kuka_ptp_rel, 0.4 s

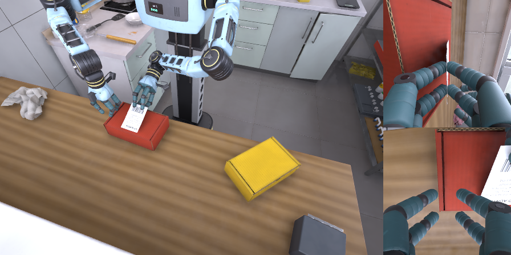R joints 84 27 -99 85 85 -78 -30, 504 -94 125, 0 0 -100, 2 100 0, 23, tips 19 -20 131, 19 20 131, -19 20 131, -19 -20 131. L joints 64 15 -116 114 -8 -99 -66, 433 4 115, 91 -1 -42, 42 -1 91, 0, tips 19 5 131, 19 -6 130, -19 -6 130, -19 6 130. Torso joints 735. Base. Camera 908 415 730, -58 -21 -79, -36 93 1

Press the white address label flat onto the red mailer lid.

R: PTP_REL {A1 -2.59, A2 -14.21, A3 -1.03, A4 -13.45, A5 -0.05, A6 1.65, A7 1.16}
R: GRIP(23.7)
L: PTP_REL {A1 -0.57, A2 -0.16, A3 -0.42, A4 -0.51, A5 -0.56, A6 0.03, A7 0.35}
